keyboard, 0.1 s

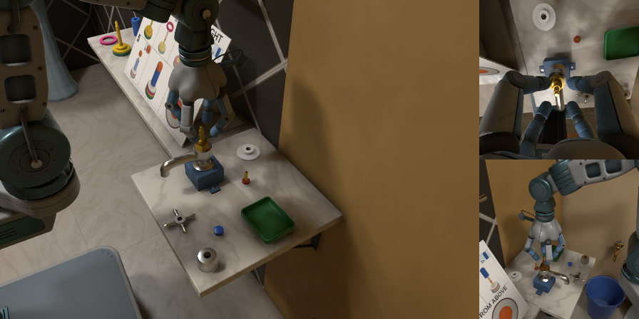R -76 543 664, 0 100 -1, -33 -1 -95, 44, tips 0 -31 157, 31 0 157, 0 31 158, -31 0 157. Camera 705, 1 69 72, 100 -1 0

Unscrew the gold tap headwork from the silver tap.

> f13 x5 thumb 0 4 0 index -6 0 0 middle 0 -5 0 ring 5 0 0
